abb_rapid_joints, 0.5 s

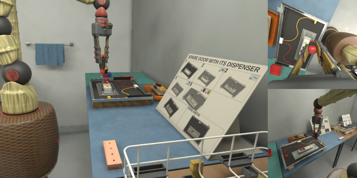R joints -2 -15 20 102 0 72 -116, 445 19 188, 0 0 -100, -88 -47 0, 30. Torso joints 80. Camera 431 -1037 301, 17 95 -25, 99 -17 2
MoveAbsJ [-2.4,-14.9,20.5,102.3,0.1,72.0,-115.9], vmax, fine, tool0;
g_MoveTo 29.8;
Set_torso [80.3];

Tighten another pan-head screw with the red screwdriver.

MoveAbsJ [-2.5,-14.9,20.9,102.7,0.1,71.2,-87.5], vmax, fine, tool0;
g_MoveTo 0.0;
